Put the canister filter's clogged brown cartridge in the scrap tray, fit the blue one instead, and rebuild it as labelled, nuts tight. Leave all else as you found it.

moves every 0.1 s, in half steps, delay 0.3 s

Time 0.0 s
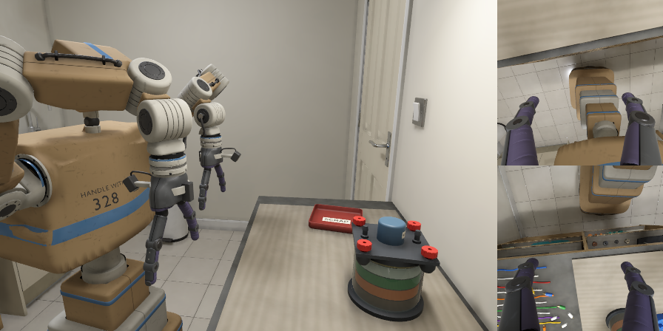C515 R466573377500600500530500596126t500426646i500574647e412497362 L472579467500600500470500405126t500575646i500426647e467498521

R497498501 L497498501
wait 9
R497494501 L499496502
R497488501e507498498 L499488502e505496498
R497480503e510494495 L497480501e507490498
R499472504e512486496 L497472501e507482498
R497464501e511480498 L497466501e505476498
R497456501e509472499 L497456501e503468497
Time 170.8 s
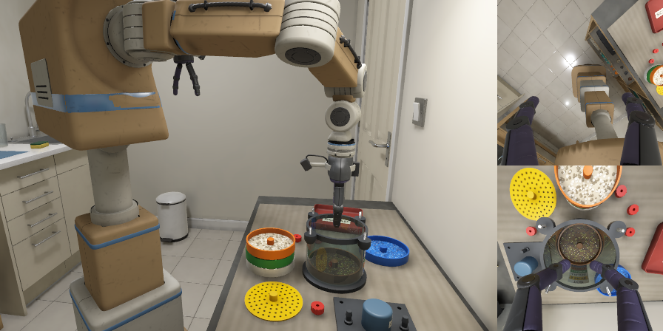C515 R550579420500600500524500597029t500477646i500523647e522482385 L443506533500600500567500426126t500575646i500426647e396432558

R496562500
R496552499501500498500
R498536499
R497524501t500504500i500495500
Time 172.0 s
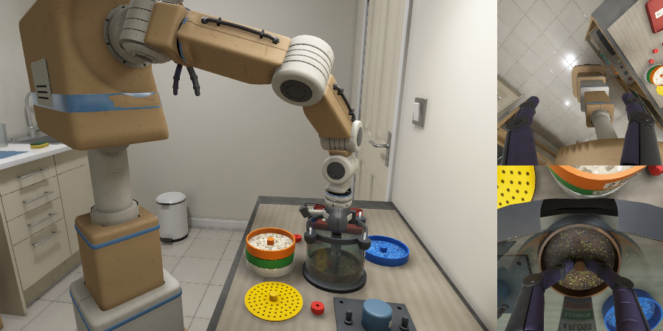C515 R550605420500600500523500597015t500483646i500515647e522495393 L444506533500600500567500426126t500575646i500426647e396432558

R496492500t500511496i500484493
R496472500
R496446499t500511496e506468485
R496418499e503452474
R498396499e502448471
R497384501e500448472
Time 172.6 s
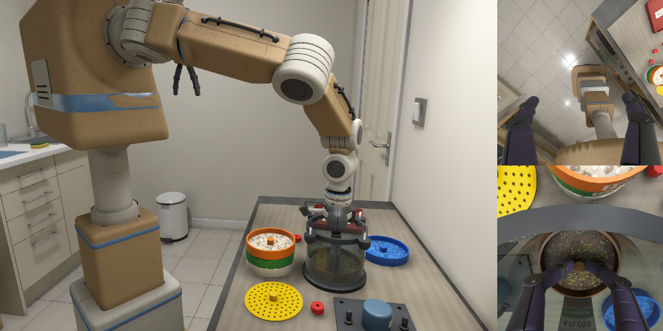C515 R550601420500600501523499597013t500484645i500513646e522492390 L444506533500600500567500426126t500575646i500426647e396432558

R498382499e498452476
R505394498e497462484
R513410499e499468497
R520438499
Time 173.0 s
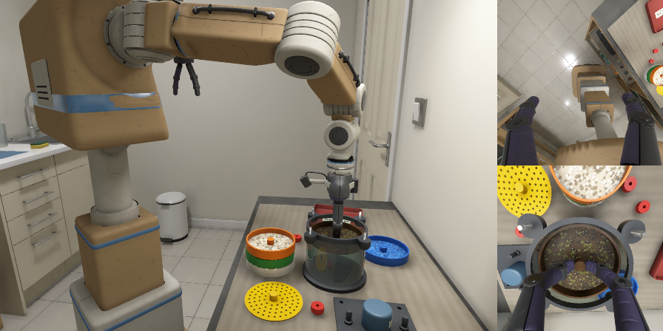C515 R550580420501600501523499597013t500484645i500514646e521480382 L443506533500600500567500426126t500575646i500426647e396432558

R522466499
R513486500
hold
hold
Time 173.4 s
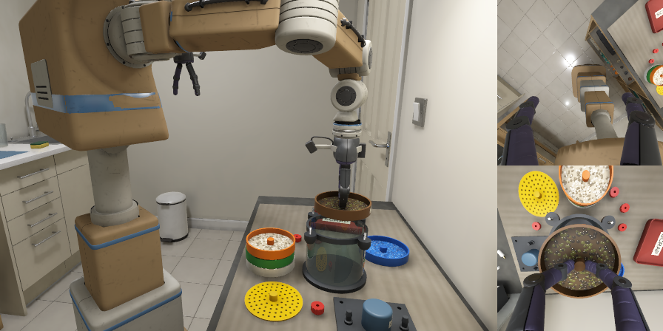C515 R554564420500600501523499597013t500484645i500514646e521475382 L444506533500600500567500426126t500575646i500426647e396432558

hold
B501500504
B503500515
B507499531
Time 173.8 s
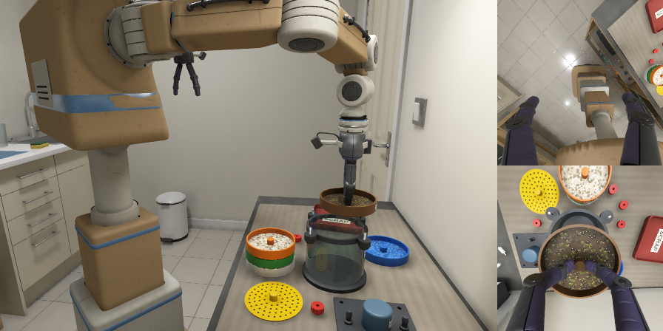C515 R555564420500600501523499597013t500484645i500514646e521475383 L444506533500600500567500426126t500575646i500426647e396432558

B510499546
B513499557
B515500566
B515500568
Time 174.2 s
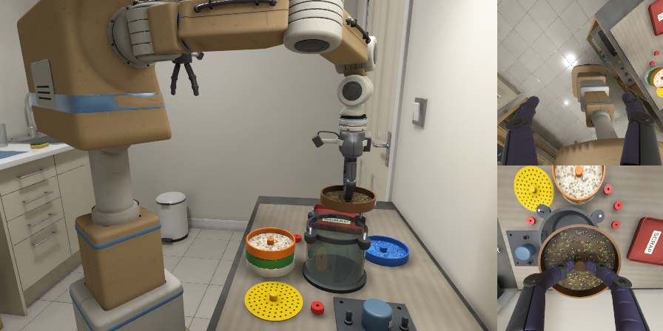C515 R559563430500600501517499599013t500484645i500514646e530475395 L440506537500600500571500430126t500575646i500426647e389433559

R494494498 B515499568
B514499564
B512499554
B509500542
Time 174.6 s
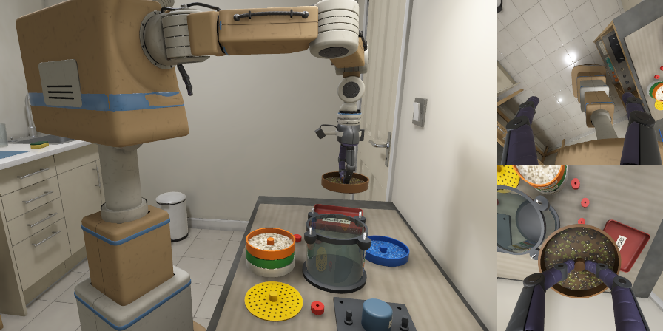C515 R565564466500600500497500600013t500484645i500514646e544475426 L429506547500600499584500445126t500575646i500426647e374432559

B506500526
B503500510
hold
hold
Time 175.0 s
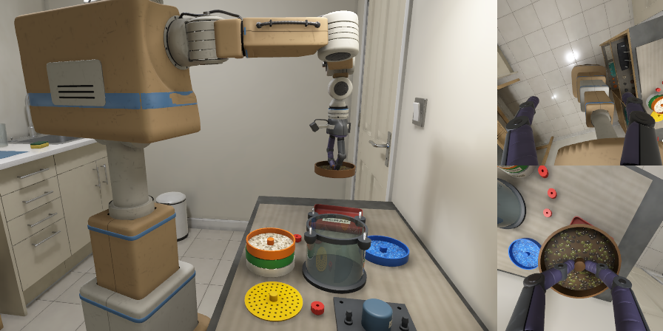C515 R566564493500600500482500598013t500484645i500514646e550475446 L419506553500600499591500458126t500575646i500426647e364432557

hold
hold
R497498501
R502508501500494500500
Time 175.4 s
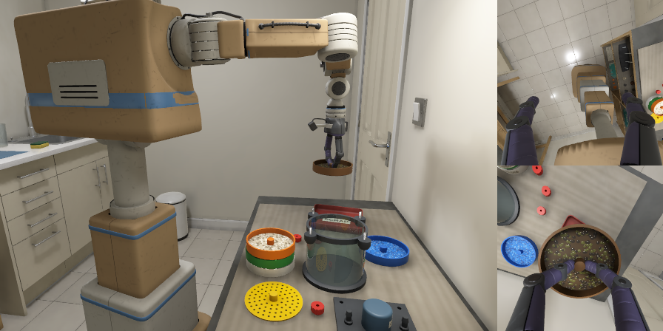C515 R566563494500600501481499598013t500484645i500514646e550475447 L418506553500600500591500459126t500575646i500426647e364432557

R506526500500488500500
R510552502501482498500
R512574502501476498500
R509582503500474500500
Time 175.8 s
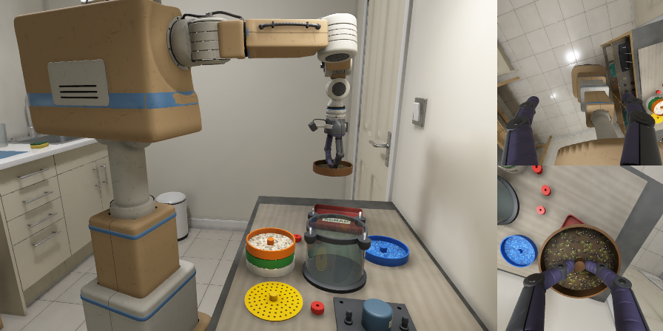C515 R567565495499600500478500598013t500484645i500514646e550476449 L418506553500600500591500459126t500575646i500426647e364432557

R508580503503474499500
R504568501503478499500
R503558499501482498500
R500548500501486498500
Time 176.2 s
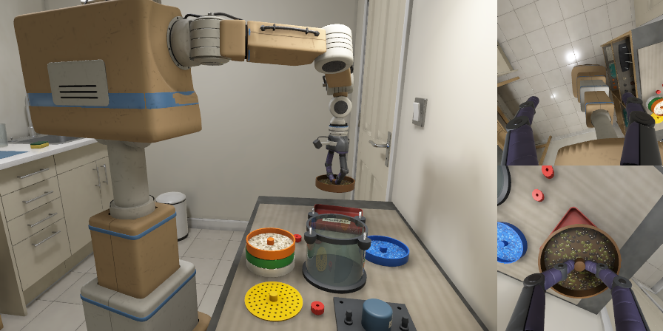C515 R569582496499600500462500593013t500484645i500514646e549484455 L418506553500600500591500459126t500575646i500426647e364432557

R498536499501490498500
R496524499
R497516497
R496506499
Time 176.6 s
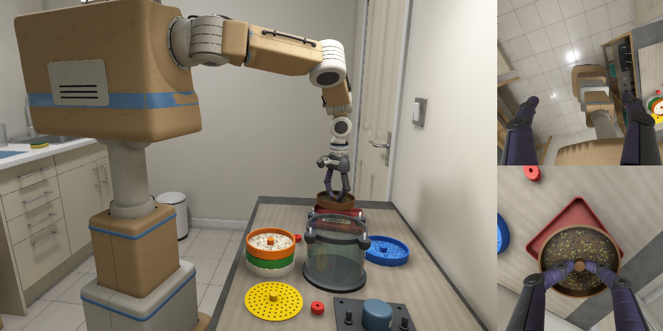C515 R570595496499600500451500587013t500484645i500514646e547491460 L418506553500600500591500459126t500575646i500426647e364432557

hold
hold
hold
hold
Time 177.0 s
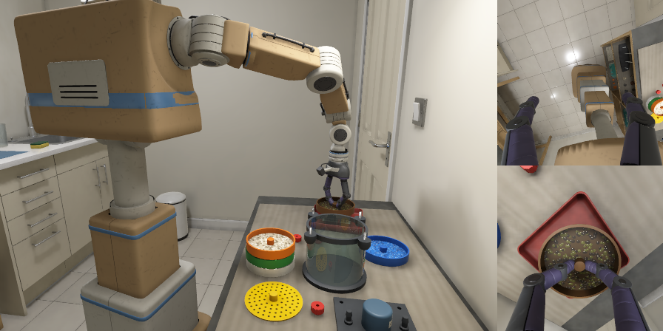C515 R570598496500600500450500586013t500484645i500514646e546492461 L418506553500600500591500459126t500575646i500426647e364432557

R502506490
R504518484
R502526488
R500528494
R497524497
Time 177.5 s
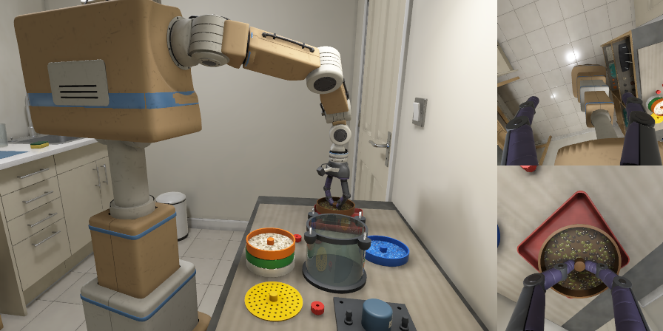C515 R571600495500600500450500586013t500484645i500514646e546494461 L418506553500600500591500459126t500575646i500426647e364432557

R496518499
hold
R496498499
hold
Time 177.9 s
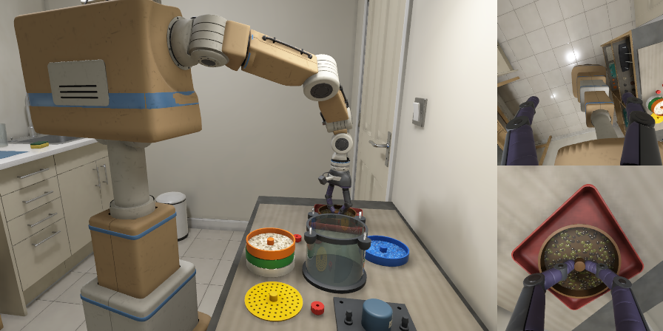C515 R572606494500600500450500586013t500484645i500514646e544498463 L418506553500600500591500459126t500575646i500426647e364432557

hold
R497496497500498500500t500505498i500493497
Rt500499500i500499500
R496496499500500500500t500498500i500502500
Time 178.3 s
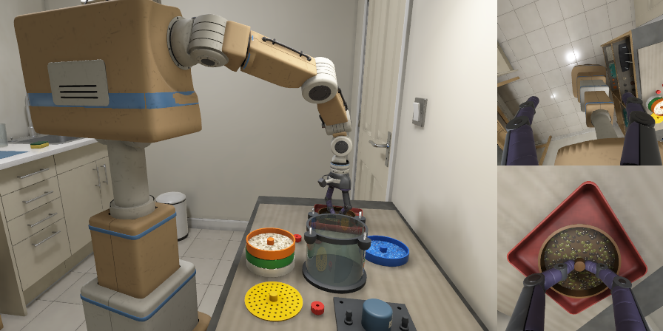C515 R572607494500600500450500586013t500484645i500514646e544499463 L418506553500600500591500459126t500575646i500426647e364432557

R496492499t500496500i500504500
R497474497500504500500t500493500i500508500
R499456491500508500500
R507450470500516500500t500497500e518460468
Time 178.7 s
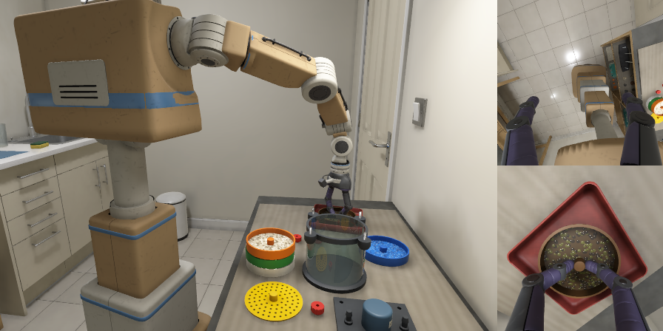C515 R572607494500600500449500586018t500482646i500516646e544498463 L418506553500600500591500459126t500575646i500426647e364432557

R514456445500526500500e518466451
R522466417500536500500e515476431
R533474395500544500500
R535482389500546500500
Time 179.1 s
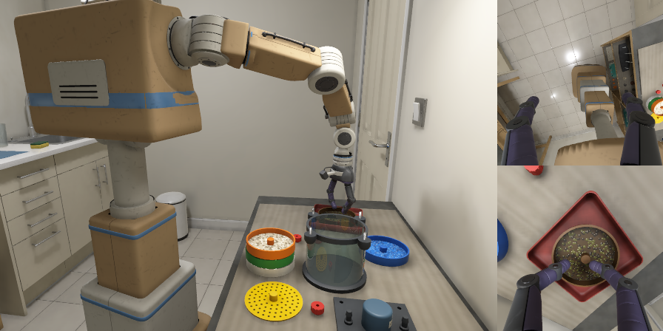C515 R574598488500600501460500592030t500476646i500523647e548491454 L418506553500600500591500459126t500575646i500426647e364432557

R534488391499544502500
R528494402499538502500
R526498412500534500500
R523504427501530498500
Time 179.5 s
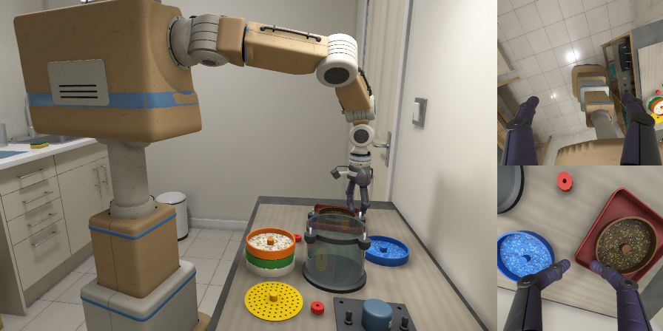C515 R581595465500600501491499600030t500477646i500523647e549488438 L418506553500600500591500459126t500575646i500426647e364432557

R518508439500526500500
R512514451500520500500
R506518466500514500500
R503518480
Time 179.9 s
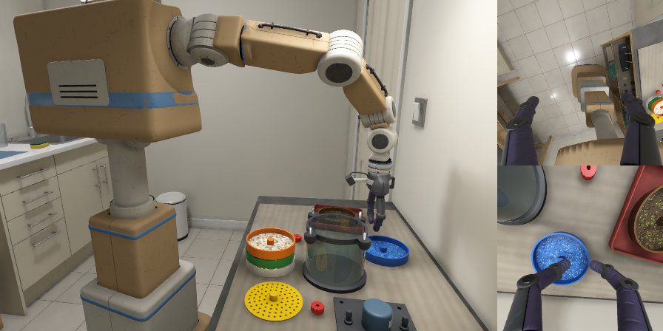C515 R587596449500600501515499599030t500477646i500523647e548488431 L418506553500600500591500459126t500575646i500426647e364432557

R499514491
R497506497
hold
hold
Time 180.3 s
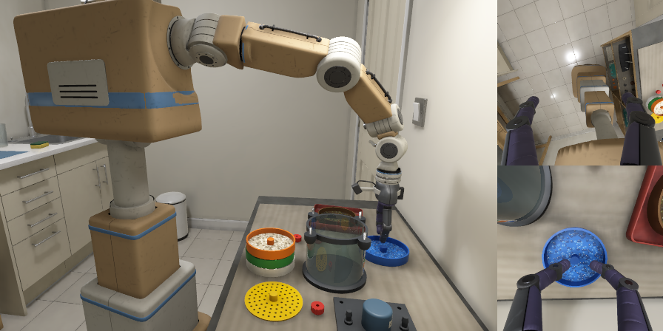C515 R588600444499600501521500598030t500477646i500523647e548491432 L418506553500600500591500459126t500575646i500426647e364432557

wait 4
R497496501500502500500
hold
hold
hold
